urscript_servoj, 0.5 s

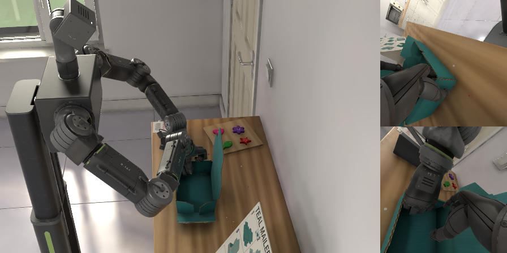R joints 50 23 -81 103 30 -59 24, 453 49 92, 13 -8 -99, 55 83 0, 40, tips 13 3 105, 13 75 105, 5 36 63, -8 34 56, -18 33 50. L joints 42 45 -80 106 55 -48 -41, 411 108 21, 28 17 -95, 9 97 20, 4, tips 12 -36 104, 17 -53 105, 3 -53 104, -10 -50 100, -23 -54 91. Torso joints 890. Base. Camera 363 -1424 1397, 4 80 -60, 100 -6 -2
servoj([0.8723, 0.4030, -1.4182, 1.8058, 0.5191, -1.0314, 0.4240]) # right
rq_move(128) # right
set_thumb([0.013, 0.003, 0.105]) # right
set_index([0.013, 0.075, 0.105]) # right
set_middle([0.005, 0.036, 0.063]) # right
set_ring([-0.008, 0.034, 0.056]) # right
set_little([-0.018, 0.033, 0.050]) # right
servoj([0.7360, 0.7863, -1.3894, 1.8531, 0.9660, -0.8395, -0.7183]) # left
rq_move(243) # left
set_thumb([0.012, -0.036, 0.104]) # left
set_index([0.017, -0.053, 0.105]) # left
set_middle([0.003, -0.053, 0.104]) # left
set_ring([-0.010, -0.050, 0.100]) # left
set_little([-0.023, -0.054, 0.091]) # left
set_torso([0.890])
set_base([0.000, 0.000, 0.0000])

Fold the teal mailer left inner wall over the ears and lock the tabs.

servoj([0.8981, 0.7026, -1.4485, 2.0049, 0.6124, -0.8800, 0.2221]) # right
rq_move(188) # right
set_thumb([0.013, 0.016, 0.105]) # right
set_index([0.013, 0.061, 0.105]) # right
set_middle([0.005, 0.037, 0.063]) # right
set_ring([-0.009, 0.034, 0.056]) # right
servoj([0.7359, 0.7860, -1.3904, 1.8522, 0.9652, -0.8412, -0.7184]) # left
rq_move(255) # left
set_thumb([0.015, -0.065, 0.088]) # left
set_index([0.017, -0.031, 0.095]) # left
set_middle([0.003, -0.050, 0.103]) # left
set_ring([-0.010, -0.046, 0.098]) # left
set_little([-0.023, -0.055, 0.091]) # left
set_base([0.000, 0.000, 0.0003])
